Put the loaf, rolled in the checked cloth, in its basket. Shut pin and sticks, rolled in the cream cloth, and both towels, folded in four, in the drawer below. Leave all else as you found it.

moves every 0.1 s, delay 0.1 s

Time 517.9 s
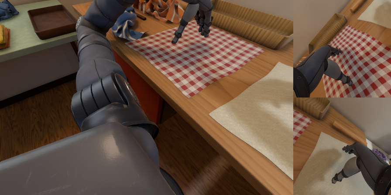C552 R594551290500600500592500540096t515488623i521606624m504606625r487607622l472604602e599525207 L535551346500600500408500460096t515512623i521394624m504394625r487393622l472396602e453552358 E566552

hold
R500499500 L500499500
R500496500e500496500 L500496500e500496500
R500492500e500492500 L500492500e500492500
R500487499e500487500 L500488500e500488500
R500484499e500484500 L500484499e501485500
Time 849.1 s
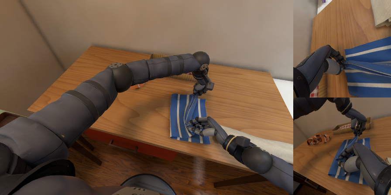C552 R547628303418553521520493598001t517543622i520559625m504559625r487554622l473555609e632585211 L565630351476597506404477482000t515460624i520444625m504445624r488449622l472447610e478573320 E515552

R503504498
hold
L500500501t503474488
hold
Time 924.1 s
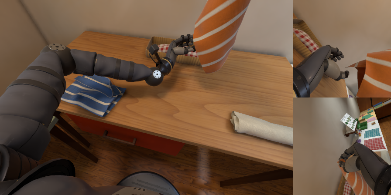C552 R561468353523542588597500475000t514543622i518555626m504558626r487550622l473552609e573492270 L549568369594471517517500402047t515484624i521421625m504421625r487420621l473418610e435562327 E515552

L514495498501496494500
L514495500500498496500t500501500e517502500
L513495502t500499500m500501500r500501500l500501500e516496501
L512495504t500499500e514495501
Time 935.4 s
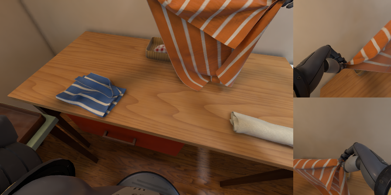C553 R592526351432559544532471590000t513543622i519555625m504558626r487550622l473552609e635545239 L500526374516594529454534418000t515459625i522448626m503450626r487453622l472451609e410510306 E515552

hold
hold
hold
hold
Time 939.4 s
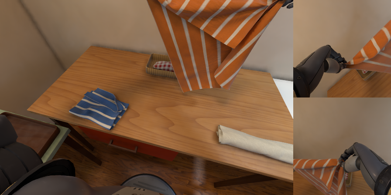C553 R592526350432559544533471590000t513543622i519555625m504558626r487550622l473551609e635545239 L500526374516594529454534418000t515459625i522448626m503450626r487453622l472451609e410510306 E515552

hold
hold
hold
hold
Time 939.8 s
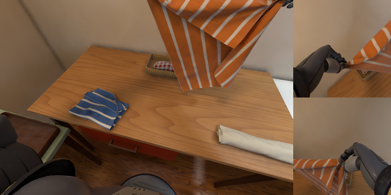C553 R592526350432559544533471590000t513543622i519555625m504558626r487550622l473551609e635545239 L500526374516594530454534418000t515459625i522448626m503450626r487453622l472451609e410510306 E515552

hold
hold
hold
hold
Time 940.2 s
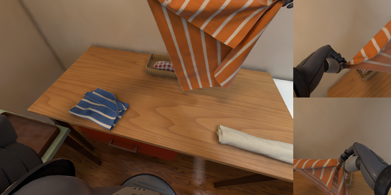C552 R592526350432559544533471590000t513543622i519555626m504558626r487550622l473551609e635545239 L500526374516594530454534418000t515459625i522448626m503450626r487453622l472451609e410510306 E515552

hold
hold
hold
hold
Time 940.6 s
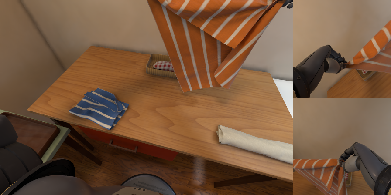C552 R592526350432559544533471590000t513543622i519555625m504558626r487550622l473551609e635545239 L500526374516594530454534418000t515459625i522448626m503450626r487453622l472451609e410510306 E515552

R500503500500500501500 L500496500501499500500
R500508500500501502500 L501492500502497499500
R500513501500502504500 L503486500504495499500
R499517501500502505500 L505483500505493500500
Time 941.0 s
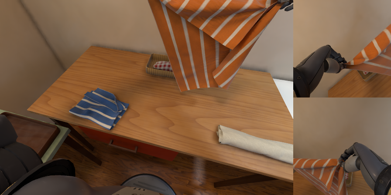C553 R592528351431557545534471590000t513543622i519555626m504558626r487550622l473551609e635546238 L500524374516593532456536417000t515459625i522448626m503450626r487453622l472451609e410509305 E515552

R499520501499502505500 L506480500506492500500
R499521501499503506500 L507480500506492499500
R498521502500503506500 L507480500506492499500
R496520502500503506500 L507480500506492499500e515484494
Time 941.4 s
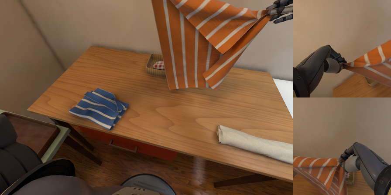C552 R591537351428552547540475588000t513543622i519555626m504558626r487550622l473551609e636549236 L502515375513590541466543416000t515459625i522448626m503450626r487453622l472451609e414505304 E515552

R496520502500502506500 L508480500506492499500
R495520502500502506500 L510480499506491500500
R494519503500503506500 L512482498506491500500
R492519504500503506500 L512482499506492499500
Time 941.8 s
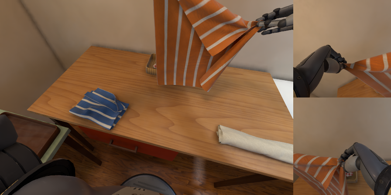C552 R589545353426545550545479587000t513543622i519555625m504558626r487550622l473551609e637552234 L506507375508586550477550417000t515459625i522448626m503450626r487453622l472451609e422498302 E515552

R491519504500503506500 L512482499506492499500
R489518504499503506500 L513482499506492499500
R490517504499503506500 L515483498506492499500
R490516504500503506500 L516484498506492500500
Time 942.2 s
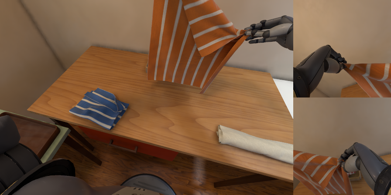C552 R585552354424539553551484585000t513543622i519555625m504558626r487550622l473551609e637555234 L511499375503581558487558419000t515459625i522448626m503450626r487453622l472451609e431494301 E515552

R489516504500503506500 L516485498506491500500e529489492
R488515504500503506500e498511506 L517485498506491499500e530490492
R487515505500502506500 L517486497506492499500e530492493
R486514505500503506500 L518487497506492499500
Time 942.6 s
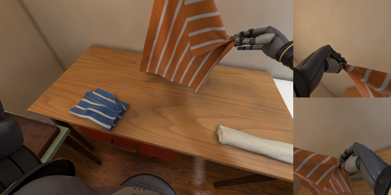C552 R580559356423532556555488583000t513543622i519555625m504558626r487550622l473551609e636560237 L518493374496576564498564424000t515459625i522448626m503450626r487453622l472451609e443489298 E515552

R486513505500503506500 L518488498506492499500
R485512505500503506500 L519489498506492499500
R486512506500503506500 L520490497506492500500
R485511506500503506500 L520490497506491500500
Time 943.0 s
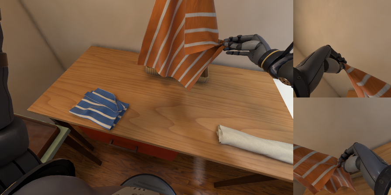C552 R574564359423525559559493580000t513543622i519555625m504558626r487550622l473551609e634568240 L526488374489571570507571430000t514458625i522448626m503450626r487453622l472451609e456488296 E515552

R485509505500503506500 L519491497506492499500
R485508505500502506500 L518493497506493499500e532510499
R488506504500502504500 L514495498504494499500e525511502
R491504503499501503500 L510497499503496500500e518509502
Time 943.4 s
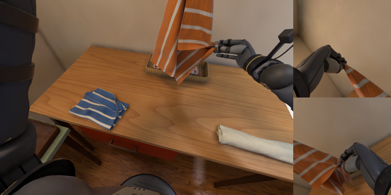C552 R568568361423518562562499578000t513543622i519555625m504558626r487550622l473551609e630577245 L534484372481565574515576437000t514458625i522448626m503450626r487453622l472451609e470490294 E515552

L504498499502498500500
R498500500
L499499499
hold
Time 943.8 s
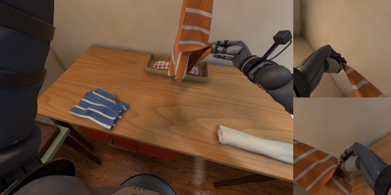C552 R566569362423517562563500578000t513543622i519555625m504558626r487550622l473551609e628579246 L535483372479564574517577439000t514458625i522448626m503450626r487453622l472451609e475493294 E515552

hold
hold
R500500500
hold
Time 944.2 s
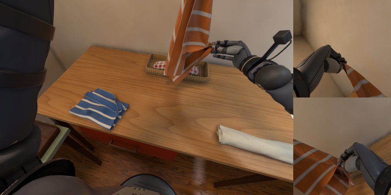C553 R566569362423518562563500578000t513543622i519555625m504558626r487550622l473551609e628579246 L535483372479564574517577439000t514458625i522448626m503450626r487453622l472451609e475493294 E515552

hold
hold
hold
hold
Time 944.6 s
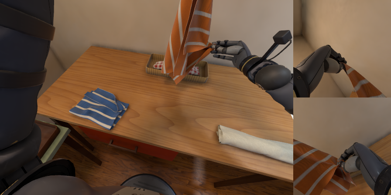C552 R567569362423518562563500578000t513543622i519555625m504558626r487550622l473551609e628579247 L535483372479564574517577439000t514458625i522448626m503450626r487453622l472451609e475493294 E515552

hold
hold
hold
hold
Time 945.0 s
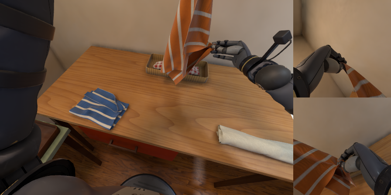C552 R567569362423518562563500578000t513543622i519555625m504558626r487550622l473551609e628579247 L535483372479564574517577439000t514458625i522448626m503450626r487453622l472451609e475493294 E515552

hold
hold
hold
hold
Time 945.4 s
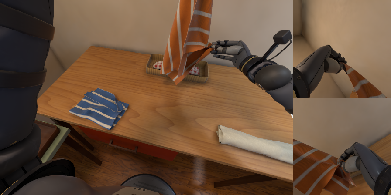C552 R567569362423518562563500578000t513543622i519555625m504558626r487550622l473551609e628579247 L535483372479564574517577439000t514458625i522448626m503450626r487453622l472451609e475493294 E515552

hold
hold
hold
hold
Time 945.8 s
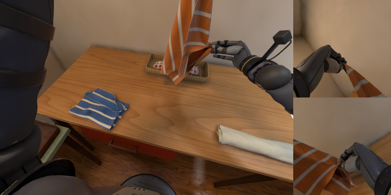C552 R567569362423518562563500578000t513543622i519555625m504558626r487550622l473551609e628579247 L535483372479564574517577439000t514458625i522448626m503450626r487453622l472451609e475493294 E515552

hold
hold
hold
hold
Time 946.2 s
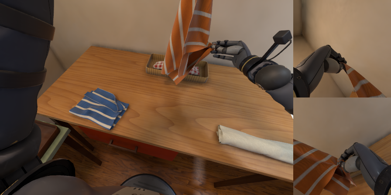C552 R567569362423518562563500578000t513543622i519555625m504558626r487550622l473551609e628579247 L535483372479564574517577439000t514458625i522448626m503450626r487453622l472451609e475493294 E515552

hold
hold
hold
hold
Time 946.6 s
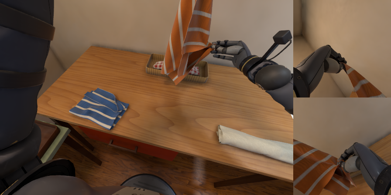C552 R567569362423518562563500578000t513543622i519555625m504558626r487550622l473551609e628579247 L535483372479564574517577439000t514458625i522448626m503450626r487453622l472451609e475493294 E515552

hold
hold
hold
hold
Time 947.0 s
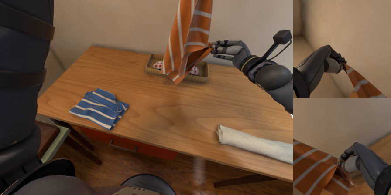C552 R567569362423518562563500578000t513543622i519555625m504558626r487550622l473551609e628579247 L535483372479564574517577439000t514458625i522448626m503450626r487453622l472451609e475493294 E515552

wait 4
R498500500
R496500501t504513495i501490496m500493497r500503500l499503500
R495500501t502500500i502498499m500498498r500507500l500506500
R495500501t502491502i502504500m500501499r500508500l500510500
R496499501t501486502i501509499m501507499r501509499l500512500
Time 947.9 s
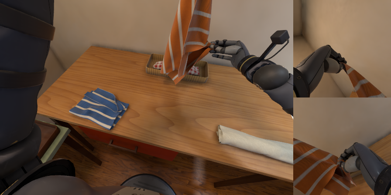C552 R565569362423518562563500578000t514542623i520556626m504558625r487555622l472555609e628579247 L535483372479564574517577439000t514458625i522448626m503450626r487453622l472451609e475493294 E515552

R497499500t501489502i501506500m500504500r500505500l500506500
R499500499500501500500t500488500i500509500m500509500r500510500l500509500
R501500497t500496500i500503500m500504500r500506501l500505500
R505500491501502500500t500492500i500509500m500509500r500510500l500510500
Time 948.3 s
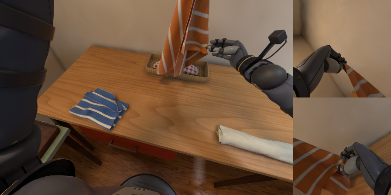C552 R564569362424518562563500577023t515527624i521565625m504565625r487565621l473567609e627580248 L535483372479564574517577439000t514458625i522448626m503450626r487453622l472451609e475493294 E515552

R509500483501503500500t500497500i500503500m500503500r500504500l500504500
R510500476500503500500t500491500i500509500m500509500r500509500l500509500e510497477
R509499472500503500500t500497500i500503500m500503500r500503500l500503500e511494474
R505499469500504500500t500494500i500506500m500506500r500506500l500506500
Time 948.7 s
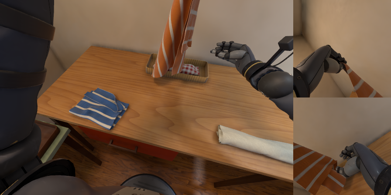C553 R568568355427517566567500575038t515520624i521573625m504573625r488574622l473576610e630580242 L535483372479564574517577439000t514458625i522448626m503450626r487453622l472451609e475493294 E515552

R500499468500504500500
R497499466500504500500
R495498466500503500500
R495498472500503500500
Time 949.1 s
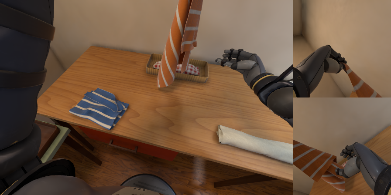C553 R568568341431517570571500570045t515517624i521577625m504577625r487578622l473580610e633579231 L535483372479564574517577439000t514458625i522448626m503450626r487453622l472451609e475493294 E515552

R496498480
R497500489
hold
hold
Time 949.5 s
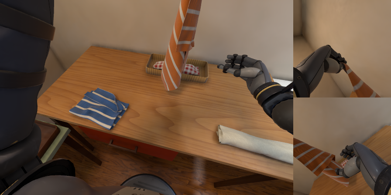C552 R567568333432517572573500569046t515516624i521577625m504578625r487578622l473580610e634578225 L535483372479564574517577439000t514458625i522448626m503450626r487453622l472451609e475493294 E515552

hold
hold
R500499500
hold
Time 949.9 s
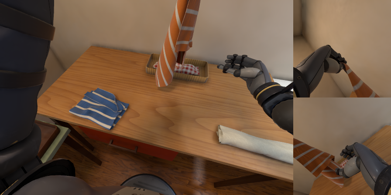C552 R567568333432517571572500569046t515516624i521577625m504578625r487578622l473580610e634578225 L535483372479564574517577439000t514458625i522448626m503450626r487453622l472451609e475493294 E515552

hold
hold
hold
hold
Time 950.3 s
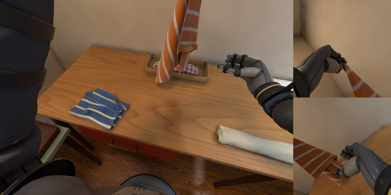C552 R567568334432517571572500569046t515516624i521577625m504578625r487578622l473580610e634578225 L535483372479564574517577439000t514458625i522448626m503450626r487453622l472451609e475493294 E515552

hold
hold
hold
hold
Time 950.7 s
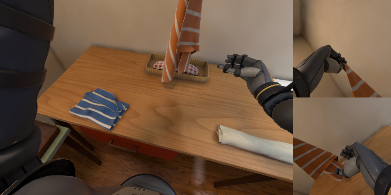C552 R567568334432517571572500569046t515516624i521577625m504578625r487578622l473580610e634578225 L535483372479564574517577439000t514458625i522448626m503450626r487453622l472451609e475493294 E515552

hold
hold
hold
hold
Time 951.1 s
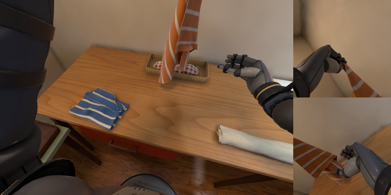C552 R567568334432517571572500569046t515516624i521577625m504578625r488578622l473580610e634578225 L535483372479564574517577439000t514458625i522448626m503450626r487453622l472451609e475493294 E515552

hold
hold
hold
hold
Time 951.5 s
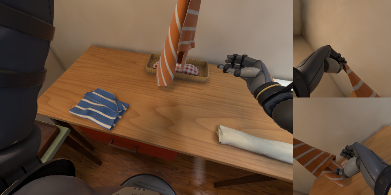C552 R567568334432517571572500569046t515516624i521577625m504578625r488578622l473580610e634578225 L535483372479564574517577439000t514458625i522448626m503450626r487453622l472451609e475493294 E515552

hold
hold
hold
hold
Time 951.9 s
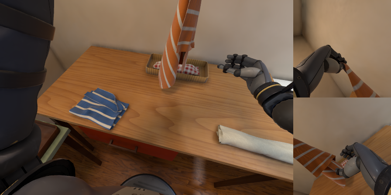C552 R567568334432517571572500569046t515516624i521577625m504578625r487578622l473580610e634578225 L535483372479564574517577439000t514458625i522448626m503450626r487453622l472451609e475493294 E515552

hold
hold
hold
hold
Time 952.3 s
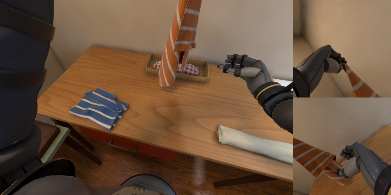C552 R567568334432517571572500569046t515516624i521577625m504578625r487578622l473580610e634578225 L535483372479564574517577439000t514458625i522448626m503450626r487453622l472451609e475493294 E515552

hold
hold
hold
hold
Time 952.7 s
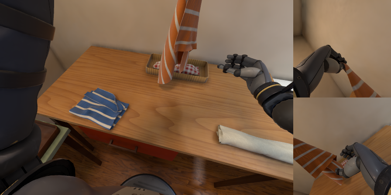C552 R567568334432517571572500569046t515516624i521577625m504578625r487578622l473580610e634578225 L535483372479564574517577439000t514458625i522448626m503450626r487453622l472451609e475493294 E515552

hold
hold
hold
hold
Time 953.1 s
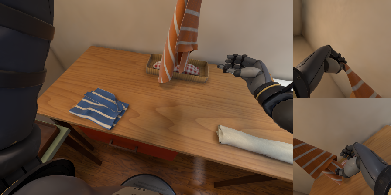C552 R567568334432517571572500569046t515516624i521577625m504578625r487578622l473580610e634578225 L535483372479564574517577439000t514458625i522448626m503450626r487453622l472451609e475493294 E515552

hold
hold
hold
hold
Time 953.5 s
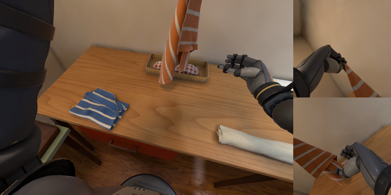C552 R567568334432517571572500569046t515516624i521577625m504578625r487578622l473580610e634578225 L535483372479564574517577439000t514458625i522448626m503450626r487453622l472451609e475493294 E515552

hold
hold
hold
hold
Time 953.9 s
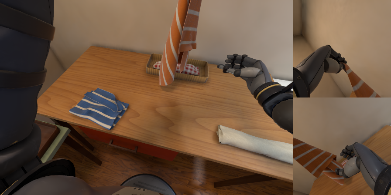C552 R567568334432517571572500569046t515516624i521577625m504578625r487578622l473580610e634578225 L535483372479564574517577439000t514458625i522448626m503450626r487453622l472451609e475493294 E515552

hold
hold
hold
hold
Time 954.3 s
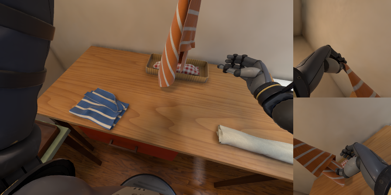C552 R567568334432517571572500569046t515516624i521577625m504578625r487578622l473580610e634578225 L535483372479564574517577439000t514458625i522448626m503450626r487453622l472451609e475493294 E515552

hold
hold
hold
hold
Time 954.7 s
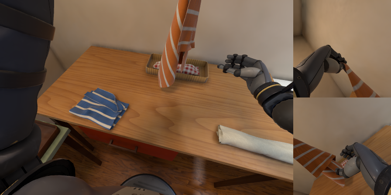C552 R567568334432517571572500569046t515516624i521577625m504578625r487578622l473580610e634578225 L535483372479564574517577439000t514458625i522448626m503450626r487453622l472451609e475493294 E515552

hold
hold
hold
hold
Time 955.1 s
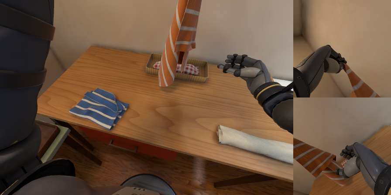C552 R567568334432517571572500569046t515516624i521577625m504578625r487578622l473580610e634578225 L535483372479564574517577439000t514458625i522448626m503450626r487453622l472451609e475493294 E515552

hold
hold
hold
hold
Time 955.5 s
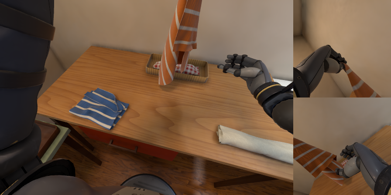C552 R567568334432517571572500569046t515516624i521577625m504578625r487578622l473580610e634578225 L535483372479564574517577439000t514458625i522448626m503450626r487453622l472451609e475493294 E515552

hold
hold
hold
hold
